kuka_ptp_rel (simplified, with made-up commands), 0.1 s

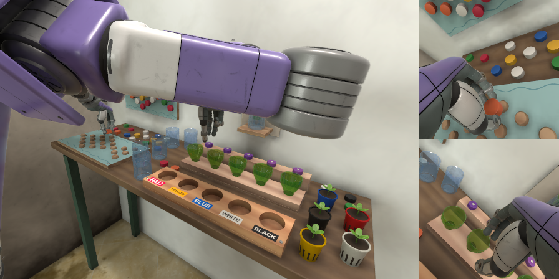R joints 68 81 -47 137 -129 71 -122, 429 -269 966, 0 0 -100, 100 -1 0, 41, tips 15 19 124, 24 75 125, 6 75 125, -10 40 66. L joints 91 56 -81 112 36 -74 78, 533 224 877, 0 0 -100, -97 -25 0, 24, tips 15 -27 124, 24 -66 125, 6 -66 125, -10 -43 58. Torso joints 429. Base. Camera -156 -465 1189, 89 29 -36, 32 -95 4

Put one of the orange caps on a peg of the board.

L: PTP_REL {A1 -1.08, A2 2.95, A3 0.35, A4 -0.79, A5 0.47, A6 3.36, A7 -1.96}
L: GRIP(8.5)
L: SET_index({index_x -0.2, index_y 1.1, index_z 0.0})
L: SET_ring({ring_x 0.0, ring_y -0.5, ring_z -1.4})
